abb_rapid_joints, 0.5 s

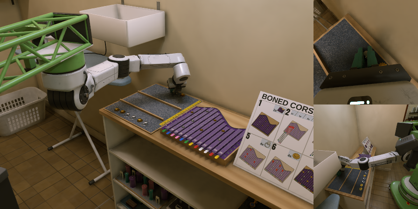R joints -8 84 95 52 -45 -78 92, 1047 -123 30, 55 40 -73, 59 -81 0, 15. Torso joints 325. Base. Camera -361 -617 752, 81 34 -48, 38 -93 -3
MoveAbsJ [-8.4,84.0,94.9,52.1,-44.9,-77.6,92.2], vmax, fine, tool0;
g_MoveTo 14.6;
Set_torso [324.5];
Set_base [0.0,0.0,0.0];

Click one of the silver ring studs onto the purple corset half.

MoveAbsJ [-9.9,87.2,94.8,65.0,-46.4,-86.6,85.4], vmax, fine, tool0;
g_MoveTo 0.0;
Set_torso [323.7];
Set_base [0.2,-0.2,0.0];
